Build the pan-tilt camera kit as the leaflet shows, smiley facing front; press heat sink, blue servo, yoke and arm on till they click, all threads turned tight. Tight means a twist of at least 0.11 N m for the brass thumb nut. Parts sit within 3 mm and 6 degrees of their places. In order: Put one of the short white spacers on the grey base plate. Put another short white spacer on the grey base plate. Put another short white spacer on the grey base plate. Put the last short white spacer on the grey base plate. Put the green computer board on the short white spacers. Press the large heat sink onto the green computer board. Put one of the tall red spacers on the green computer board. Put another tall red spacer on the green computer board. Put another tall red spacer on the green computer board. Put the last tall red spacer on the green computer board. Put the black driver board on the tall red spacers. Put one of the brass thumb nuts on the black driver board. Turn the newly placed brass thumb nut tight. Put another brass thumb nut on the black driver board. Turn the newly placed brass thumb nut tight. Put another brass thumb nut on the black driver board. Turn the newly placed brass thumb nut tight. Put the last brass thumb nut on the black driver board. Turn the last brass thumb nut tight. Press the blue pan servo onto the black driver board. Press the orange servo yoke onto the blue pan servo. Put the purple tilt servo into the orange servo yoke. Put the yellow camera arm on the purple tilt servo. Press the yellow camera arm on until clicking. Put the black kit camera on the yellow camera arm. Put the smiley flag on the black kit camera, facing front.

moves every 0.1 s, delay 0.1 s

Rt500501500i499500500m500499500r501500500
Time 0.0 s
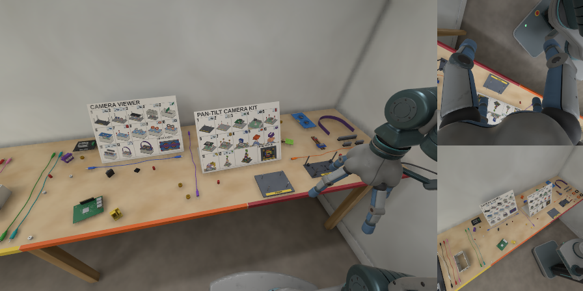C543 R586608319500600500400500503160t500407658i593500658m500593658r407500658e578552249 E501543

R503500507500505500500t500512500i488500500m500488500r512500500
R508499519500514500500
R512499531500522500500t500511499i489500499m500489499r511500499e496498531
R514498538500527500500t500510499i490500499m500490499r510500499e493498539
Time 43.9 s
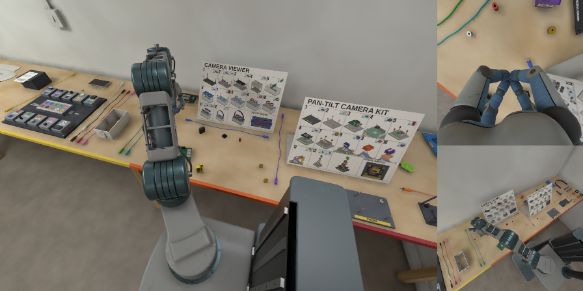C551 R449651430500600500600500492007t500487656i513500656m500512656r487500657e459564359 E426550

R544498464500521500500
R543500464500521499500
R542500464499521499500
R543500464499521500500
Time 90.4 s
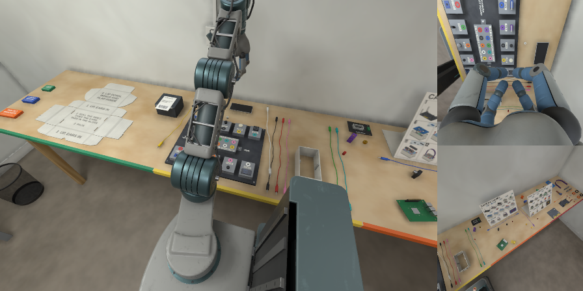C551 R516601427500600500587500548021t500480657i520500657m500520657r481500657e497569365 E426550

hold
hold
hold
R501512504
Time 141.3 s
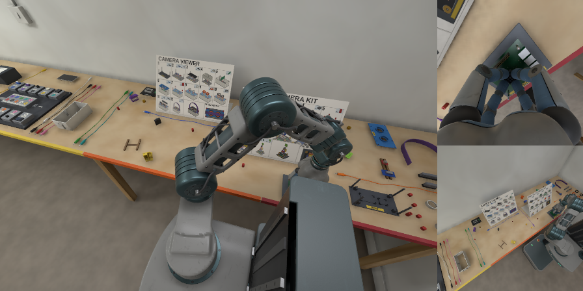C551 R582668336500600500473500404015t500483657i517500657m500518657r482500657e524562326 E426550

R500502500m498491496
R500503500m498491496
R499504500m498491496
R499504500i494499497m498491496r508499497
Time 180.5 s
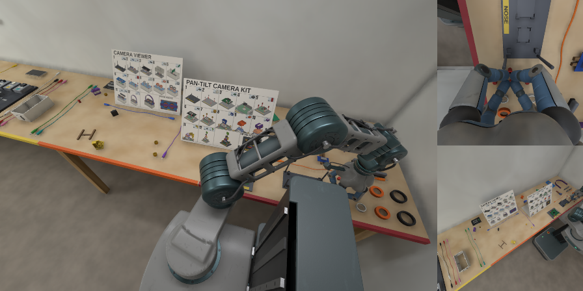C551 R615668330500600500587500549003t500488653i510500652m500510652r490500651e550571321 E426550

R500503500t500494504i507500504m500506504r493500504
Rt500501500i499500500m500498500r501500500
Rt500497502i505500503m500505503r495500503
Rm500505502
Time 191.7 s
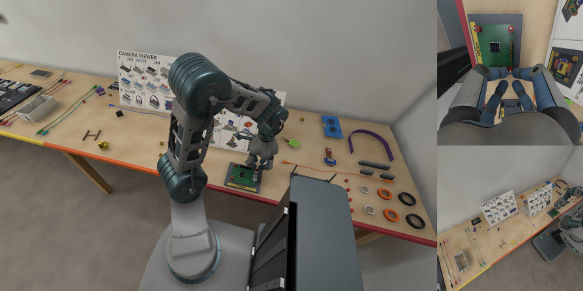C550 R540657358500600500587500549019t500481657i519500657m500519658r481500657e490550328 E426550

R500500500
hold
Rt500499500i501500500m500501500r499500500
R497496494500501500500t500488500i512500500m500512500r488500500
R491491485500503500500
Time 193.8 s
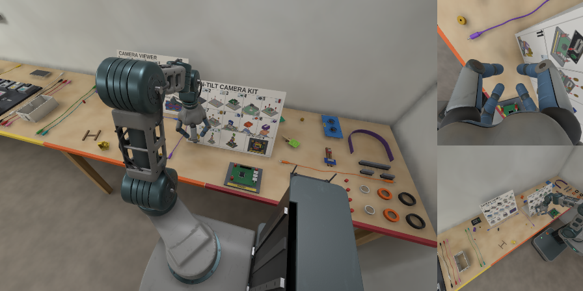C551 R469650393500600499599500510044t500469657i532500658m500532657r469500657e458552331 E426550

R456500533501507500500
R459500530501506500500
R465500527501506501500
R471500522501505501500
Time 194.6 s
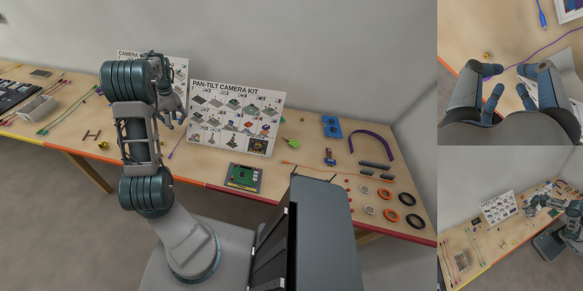C551 R447650410500600500600500498044t500469657i532500658m500532657r469500657e450558343 E426550

hold
hold
B504500500
B510500500
B517500500
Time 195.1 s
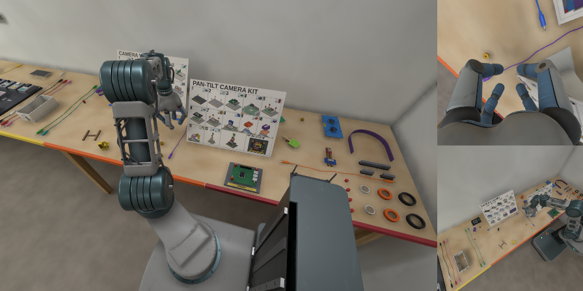C550 R447650410499600500600501498044t500469657i532500658m500532657r469500657e449558343 E426550

B524500500
B531500500
B537500501
B542500501
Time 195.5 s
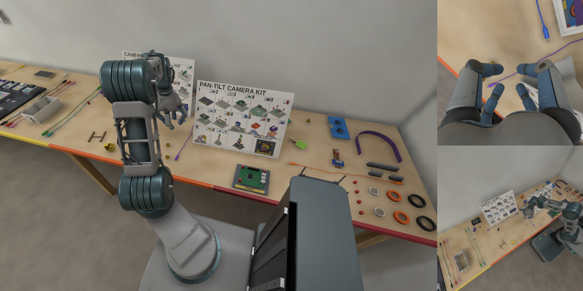C551 R447650410499600500600501498044t500469657i532500658m500532657r469500657e450558343 E426550

B547500501
B553500500
B557500500
B561500500
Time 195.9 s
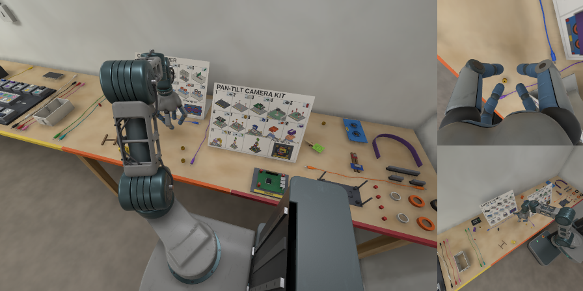C551 R447650410500600500600500498044t500469657i532500658m500532657r469500657e447558344 E426550

B564500500
B567500500
B569500500
B571500500
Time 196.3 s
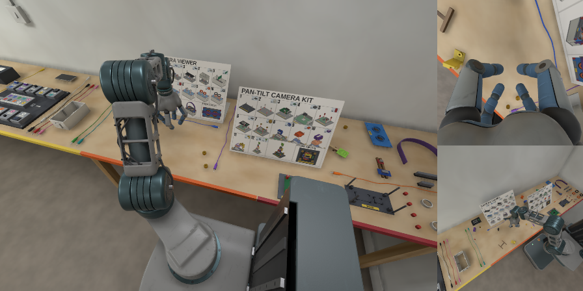C551 R447650410500600500600500498044t500469657i532500658m500532657r469500657e447558344 E426550

B571500501
B571500501
B571500500
B570500500
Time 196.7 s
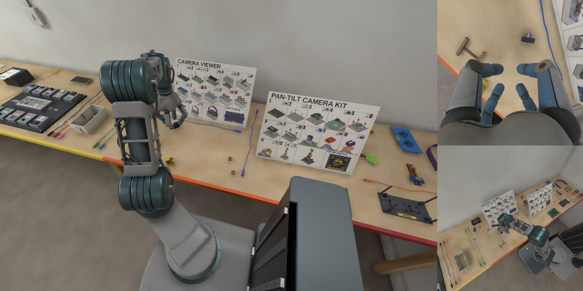C551 R447650410500600500600500498044t500469657i532500658m500532657r469500657e447558344 E426550

B568500500
B565500500
B562500500
B558500501
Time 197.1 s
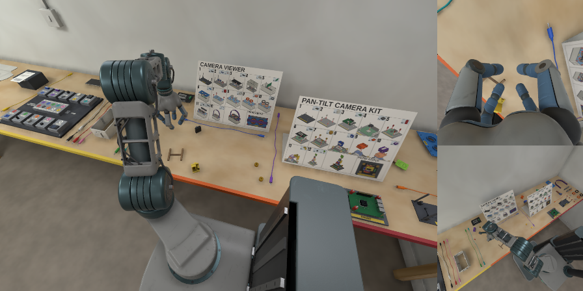C551 R447650410500600500600500498044t500469657i532500658m500532657r469500657e447558344 E426550

B554500501
B549500500
B544500500
B539500500
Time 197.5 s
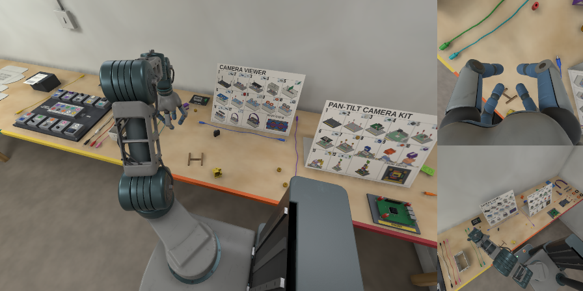C551 R447650410500600500600500498044t500469657i532500658m500532657r469500657e449558344 E426550

B533500500
B526500500
B519500500
B513500500
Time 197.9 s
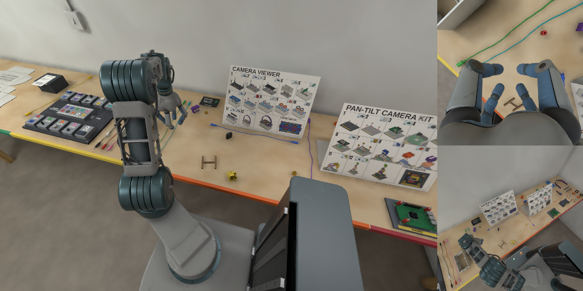C551 R447650410500600500600500498044t500469657i532500658m500532657r469500657e451558343 E426550

B507500500
hold
hold
hold
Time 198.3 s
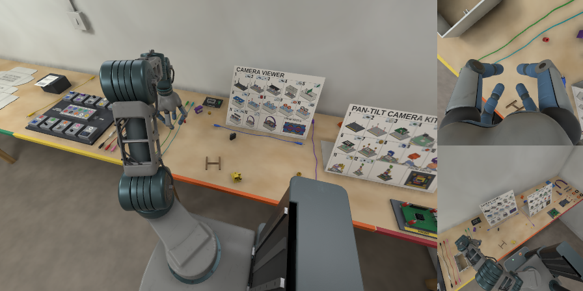C551 R447650410500600500600500498044t500469657i532500658m500532657r469500657e451558343 E426550

hold
R504500510
R509500521
R513502533
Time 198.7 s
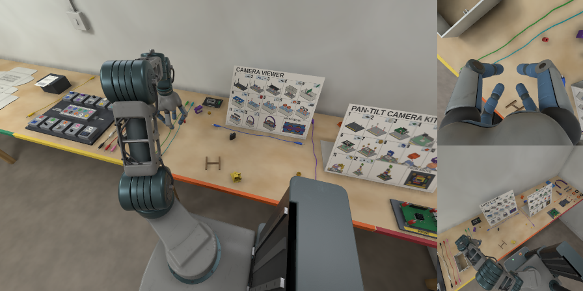C550 R448649413500600500600500498044t500469657i532500658m500532657r469500657e452560347 E426550

R515503540
R517507543
R517512541
R513521530
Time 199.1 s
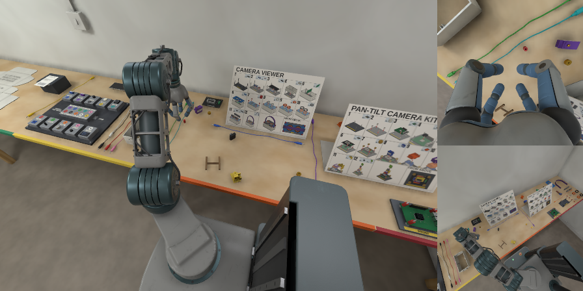C551 R454652429500600499600500498044t500469657i532500658m500532657r469500657e457570362 E426550

R507527518
R503526508
R501521503
R501512499
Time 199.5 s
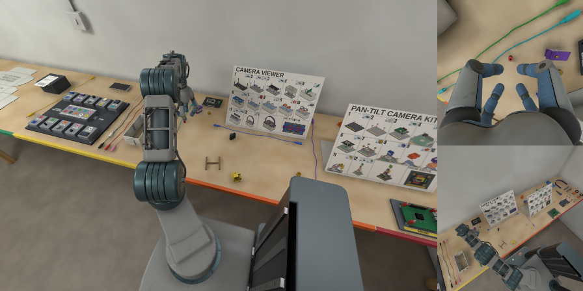C551 R457662436500600499600500498044t500469657i532500658m500532657r469500657e459577367 E426550

R500504499
hold
hold
hold
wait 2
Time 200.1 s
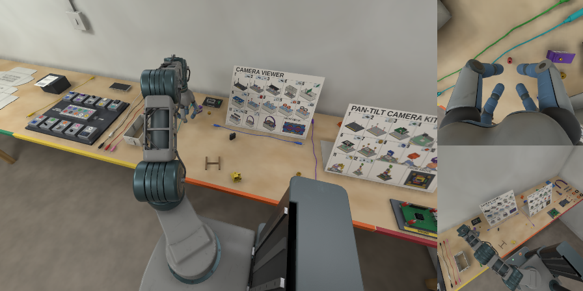C551 R457664436500600500600500498044t500469657i532500658m500532657r469500657e459577367 E426550

R499501501500493500500t500511500i488500500m500488500r511500500
R498502502500486500500t500508497i487500495m500488496r512500496
R498503503500482500500t500503500i496500500m500496500r503500500
R498503503500482500500t500504500i496500500m500496500r504500500
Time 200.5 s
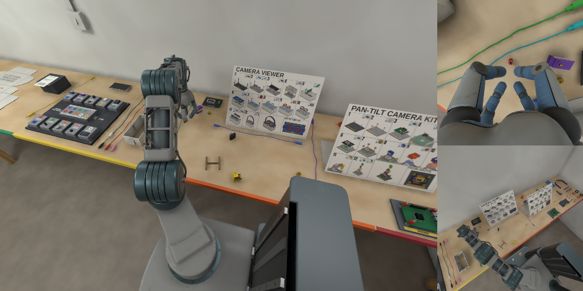C551 R457665437500600500599500515027t500476656i522500656m500522656r478500656e459577368 E426550

R498503503500482500500t500501502i499500502m500499502r501500502
R498503503500482500500t500504501i497500501m500497501r503500501
R498503503501482500500t500507497i489500495m500489495r510500495
R497503502501482500500t500519490i472500484m500473484r527500484
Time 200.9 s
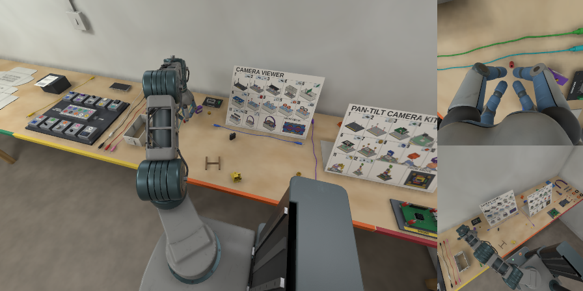C551 R456666438500600500592500540020t500480657i519500657m500519657r480500657e459578369 E426550

R497503502500483499500t500500501i501500501m500501501r500500501
R498504503500484499500
R497507504500490500500t500493504
R496509504t500497501
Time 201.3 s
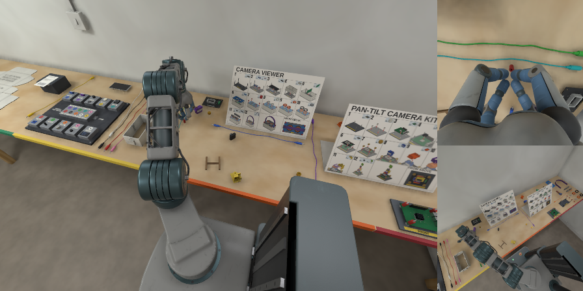C551 R455667439501600500581499558016t500482657i517500656m500517656r483500656e459579370 E426550

R496507503
R498502502500500500500i501500500
R500500500
hold
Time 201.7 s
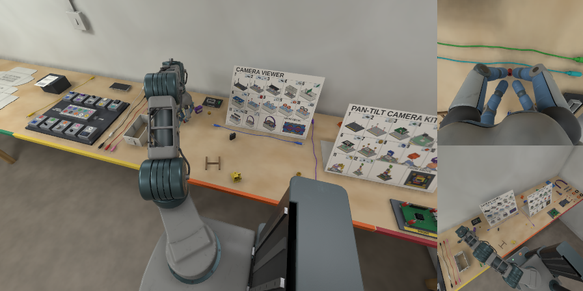C551 R454670440500600500581500559021t500480658i520500658m500520658r481500657e458582372 E426550

hold
R500501500
R500503500
R500505500
R500505500
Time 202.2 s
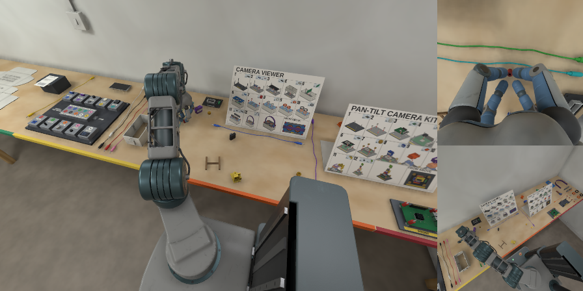C551 R454671440500600500581500559021t500480658i520500657m500520658r481500657e458582372 E426550

R500505500
R500506500
R500506500
R500506500
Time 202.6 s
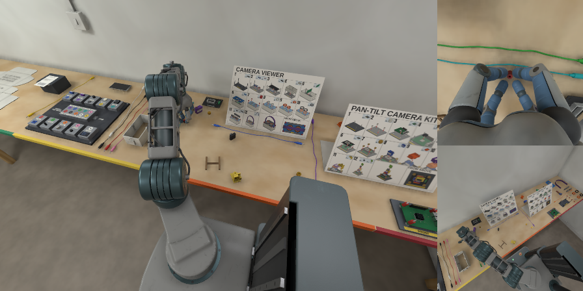C551 R454673440500600500581500559021t500480658i520500657m500520658r481500657e458583373 E426550

R500504500
hold
hold
Rt500505500i495500500m500495500r505500500
hold
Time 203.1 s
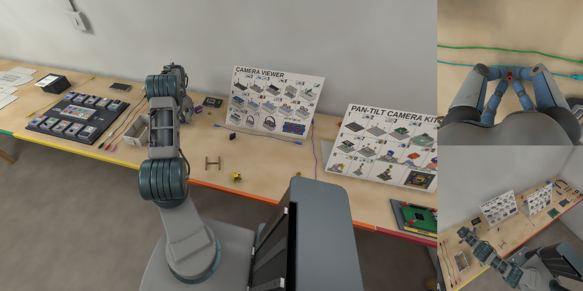C551 R454674440500600500581500559019t500481658i519500658m500519658r481500658e458584373 E426550

R501500500500499501500t500505500i495500500m500494500r505500500
Rt500502499i497500499m500497499r503500499
R501500500500500500500t500505498i493500497m500493497r507500497
Rt500502499i497500499m500497499r503500499
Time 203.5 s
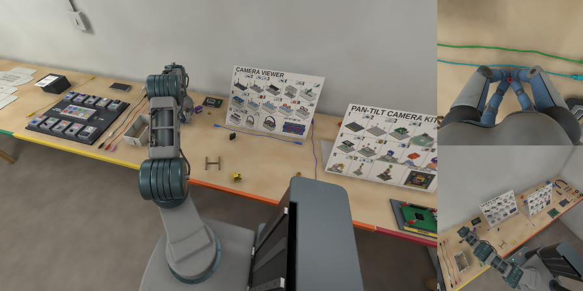C551 R454674440500600500580500560010t500485657i515500657m500514657r486500657e459584373 E426550

Rt500504498i493500497m500493497r507500497
Rt500505498i492500496m500491496r508500496
hold
Rt500505498
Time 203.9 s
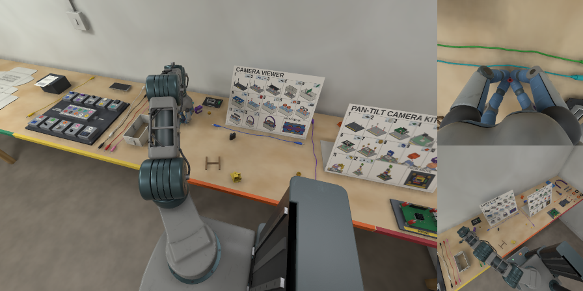C551 R454674440500600500580500560007t500487657i513500657m500513657r487500657e459584373 E426550

hold
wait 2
R500487499
R500473499
R503460495
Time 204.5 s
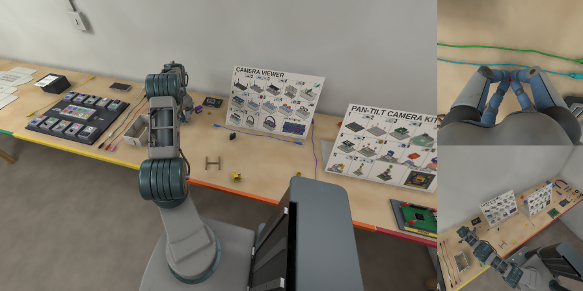C551 R454669440500600500580500560007t500487657i513500657m500513657r487500657e459581372 E426550

R508454490500501500500
R518457480
R527466470499501500500
R534480462499502500500
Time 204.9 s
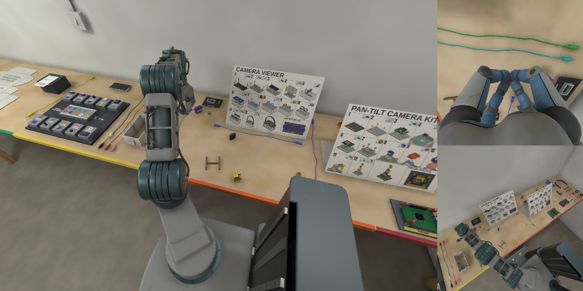C551 R461652433500600501581500559007t500487657i513500657m500513657r487500657e461569362 E426550

R537491459
R538497458
R538499457499501500500
R539500457499502500500
